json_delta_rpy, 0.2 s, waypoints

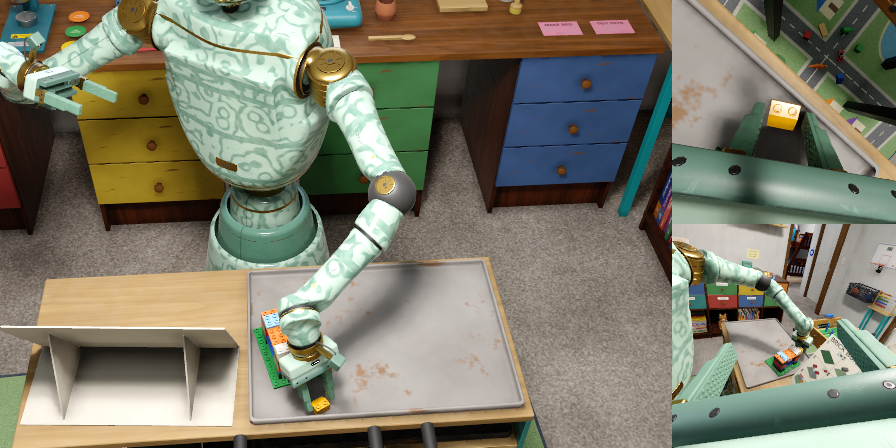R 416 -114 475, -7 99 -11, 91 11 39, 110. L 545 459 36, 15 29 -95, 88 -47 -1, 42. Base. Camera 1378 903 1490, -63 -31 -71, -47 88 2

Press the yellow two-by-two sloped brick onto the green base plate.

{"right": {"position": {"x": 0.0, "y": -0.1, "z": 0.0}}, "left": {"position": {"x": 0.1, "y": 0.4, "z": -6.3}, "rotation": {"roll": 0.1, "pitch": -0.1, "yaw": -0.5}}}
